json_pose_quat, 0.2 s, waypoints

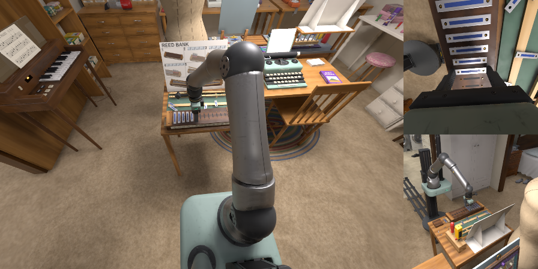R 585 121 815, 0 0 -100, 100 0 0, 73. Camera 4 143 1452, 57 -5 -82, -10 -100 0
{"arm": {"position": [0.585, 0.121, 0.815], "rotation": [0.000, -0.707, -0.707, 0.001], "gripper": 0.073}}

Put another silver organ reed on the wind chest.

{"arm": {"position": [0.585, 0.121, 0.813], "gripper": 0.064}}
